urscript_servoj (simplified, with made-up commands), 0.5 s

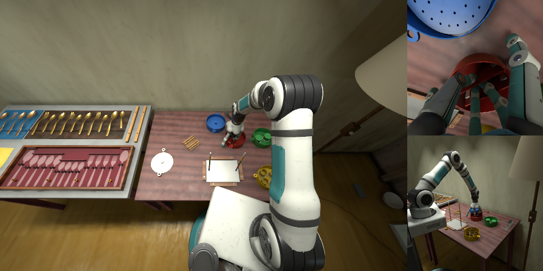R joints -22 46 100 1 34 119, 557 205 35, -1 0 -100, -13 -99 0, 5, tips 0 -7 147, 89 -29 145, 7 10 148, -7 10 148, -90 -29 145. Torso joints 655. Base. Camera 8 211 847, 51 17 -84, 32 -95 0
servoj([-0.3868, 0.7961, 1.7520, 0.0101, 0.5986, 2.0805])
rq_move(247)
set_thumb([0.000, -0.007, 0.147])
set_index([0.089, -0.029, 0.145])
set_middle([0.007, 0.010, 0.148])
set_ring([-0.007, 0.010, 0.148])
set_little([-0.090, -0.029, 0.145])
set_torso([0.655])
set_base([0.000, 0.000, 0.0000])

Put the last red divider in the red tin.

servoj([-0.3856, 0.7983, 1.7509, 0.0110, 0.5983, 2.0787])
rq_move(230)
set_thumb([0.000, -0.015, 0.146])
set_index([0.102, -0.033, 0.137])
set_middle([0.009, 0.012, 0.146])
set_ring([-0.010, 0.013, 0.146])
set_little([-0.105, -0.034, 0.136])
